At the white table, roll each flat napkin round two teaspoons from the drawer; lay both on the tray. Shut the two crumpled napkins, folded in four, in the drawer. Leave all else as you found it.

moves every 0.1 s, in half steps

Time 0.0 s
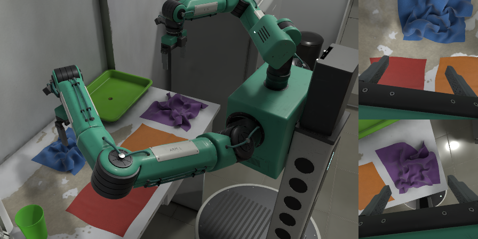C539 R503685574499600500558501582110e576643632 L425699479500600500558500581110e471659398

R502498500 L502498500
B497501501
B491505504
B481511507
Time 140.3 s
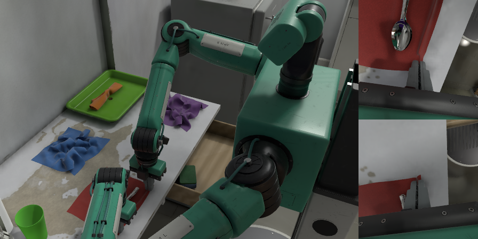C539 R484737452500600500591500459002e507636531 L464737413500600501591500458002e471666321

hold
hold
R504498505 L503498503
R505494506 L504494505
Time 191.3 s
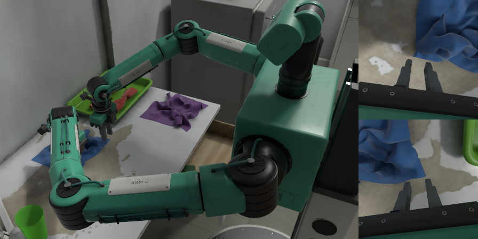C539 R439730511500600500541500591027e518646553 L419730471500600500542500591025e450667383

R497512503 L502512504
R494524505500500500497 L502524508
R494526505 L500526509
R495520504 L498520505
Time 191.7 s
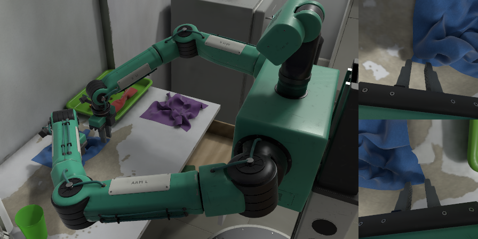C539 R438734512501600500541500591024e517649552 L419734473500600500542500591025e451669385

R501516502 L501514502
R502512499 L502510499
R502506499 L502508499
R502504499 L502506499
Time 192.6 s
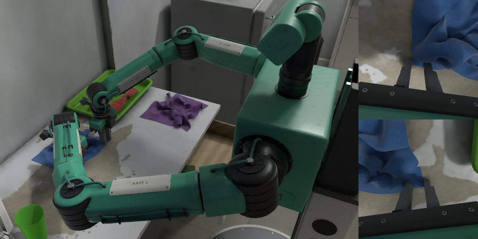C539 R437737512500600500541500591020e517651552 L419737473500600500542500591020e451671385

hold
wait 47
R503504501500500500495 L503500501500500500495
hold
R503504501500500500495
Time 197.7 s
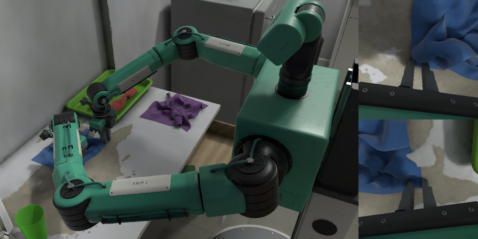C539 R437737512500600500541501591016e517651552 L419737473500600500542500591015e451671385

R504504498502500499497
hold
hold
hold
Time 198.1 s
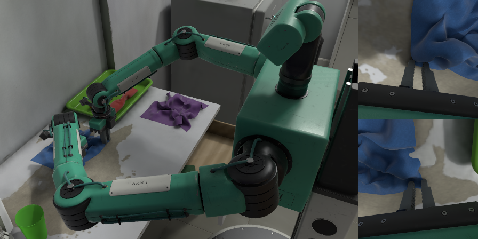C539 R437737512500600500541500591013e517651552 L419737473500600500542500591015e451671385

R503504501499500498496 L502500499500500500495
hold
R503504501500500500497 L500500500500500500497
hold
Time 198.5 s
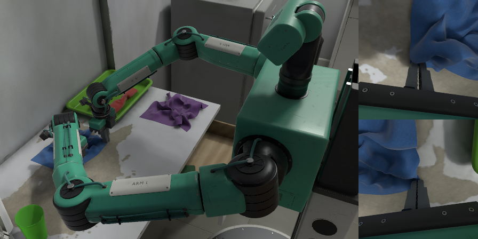C539 R437737512500600500541500591000e517651552 L419737473500600500542500591004e451671385

L502500499500500500497
hold
hold
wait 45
L504494498
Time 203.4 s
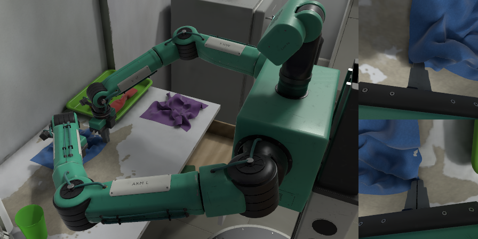C539 R437737512500600500541500591000e517651552 L419737473500600500542500591000e451671385

L505488497500500500514
L508482498
L510478498500500500526
L512476497
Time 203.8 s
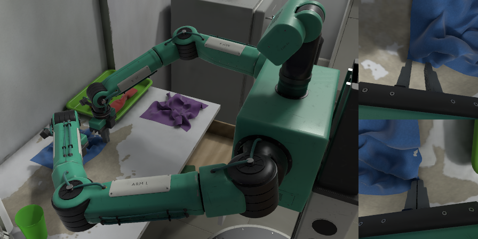C539 R437737512500600500541500591000e517651552 L420734472500600500542500591027e451670384

L511476495
L509484496
hold
hold
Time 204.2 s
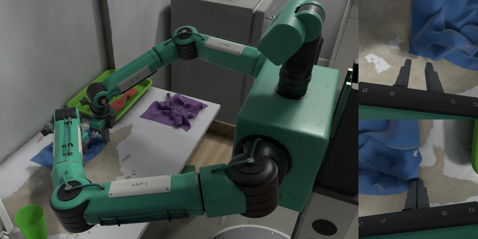C539 R437737512500600500541500591000e517651552 L422731471500600500542500591027e451668382

hold
L498508510500500500504
L495518518500500500508
L495520518
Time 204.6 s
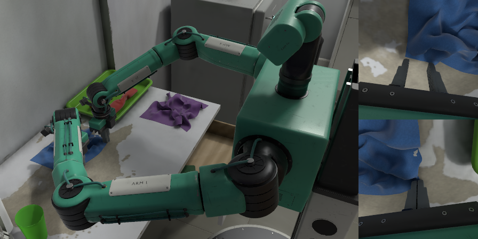C539 R437737512500600500541500591000e517651552 L421733474500600500542500591035e451669384

L495516513
L494514507
L495512504
L496508502
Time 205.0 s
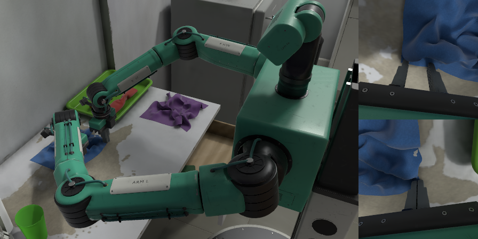C539 R437737512500600500541500591000e517651552 L419737475500600500542500591035e451671387

L499506503
hold
hold
hold
L502502499498498501496
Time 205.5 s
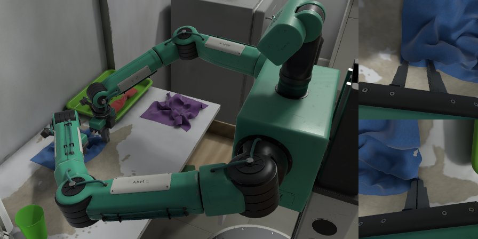C539 R437737512500600500541500591000e517651552 L419737475500600501542499591035e451671388

hold
L502502499498500501497
hold
hold
L502502499500500500500
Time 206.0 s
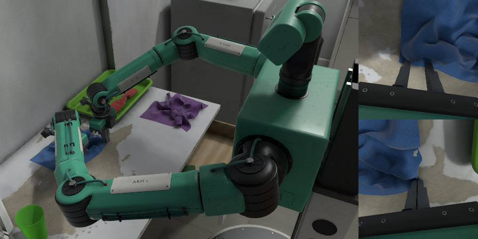C539 R437737512500600500541500591000e517651552 L419737476500600500541500591028e451671388

L502502499500500500497
hold
hold
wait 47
L502502499498500501496
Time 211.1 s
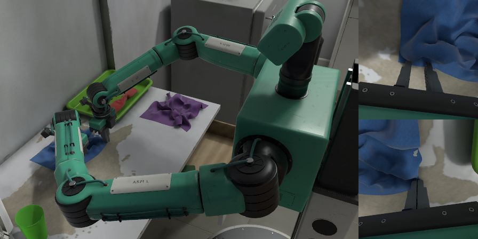C539 R437737512500600500541500591000e517651552 L419737476500600500541500591025e451671388

hold
L502502499500500500497
hold
L502502499500500500496
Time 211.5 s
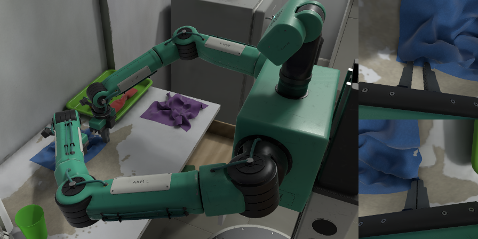C539 R437737512500600500541500591000e517651552 L419737476500600501541499591015e451671388

hold
hold
hold
L502502499498500501496
hold
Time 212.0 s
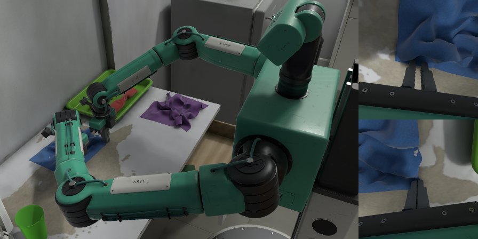C539 R437737512500600500541500591000e517651552 L420737476500600500542500591011e451671388

L502502499498500501497
hold
L502502499499500498497
hold
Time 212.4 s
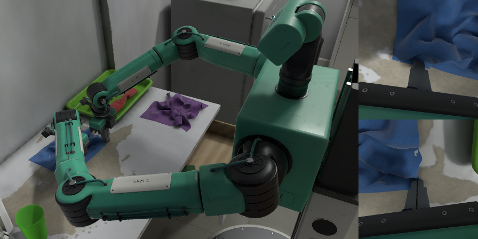C539 R437737512500600500541500591000e517651552 L420737476500600500542500591000e451671388

L500502500500500500500
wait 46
L503502501
hold
hold
hold
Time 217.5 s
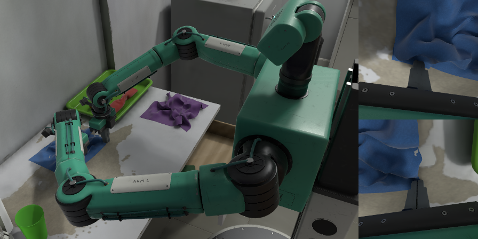C539 R437737512500600500541500591000e517651552 L420737476500600500542500591000e451671389

R507498501 L506502495
R512494501 L511502490
R514492502 L515502489
R515492504 L516502488e499496489
